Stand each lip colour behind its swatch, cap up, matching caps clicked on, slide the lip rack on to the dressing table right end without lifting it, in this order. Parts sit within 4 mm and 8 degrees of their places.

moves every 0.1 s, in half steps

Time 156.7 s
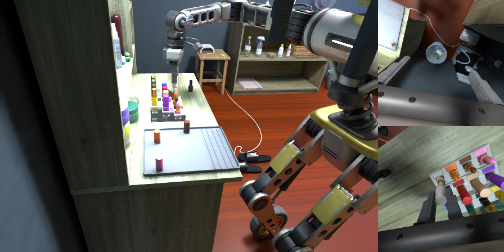C531 R487589475500600500489500401019e544528518 L529515317500600500532500405110e594488301

R500522500
R500530500
R500532500
R500532500
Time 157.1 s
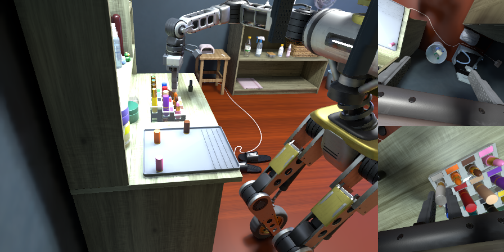C531 R487596475500600500489500401019e544529518 L529515317500600500532500405110e594488301

R500532500e498498494
R500536500
R500536498
R502534500
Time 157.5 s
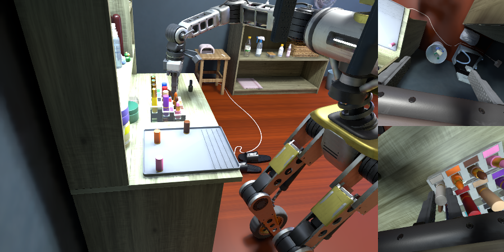C531 R487601474499600500489500401020e543529517 L530515316499600500532500405110e594488301

R502530500
R502512502
R502502502
R502500500
